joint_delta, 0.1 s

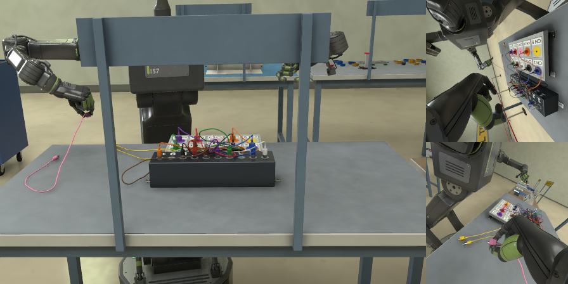R joints 77 99 -86 123 -40 76 112, 222 -291 169, -28 23 -93, 9 97 22, 2, tips 16 34 124, 16 58 125, 7 45 63, -10 41 57, -22 42 51. L joints 38 94 -38 93 159 -81 -157, 397 369 272, 67 -56 -49, 64 77 0, 13, tips 18 -27 106, 17 -67 108, 6 -43 74, -10 -40 66, -22 -39 59. Torso joints 454. Base. Camera 1745 -129 530, -94 17 -31, 18 98 -2

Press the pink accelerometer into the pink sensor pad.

R512462530587489417500498t502523491i504477490m500500500r500501500l500500500 L500500500500500500501499t500500500i500499500m500500499r500500500l500500500 B500500500
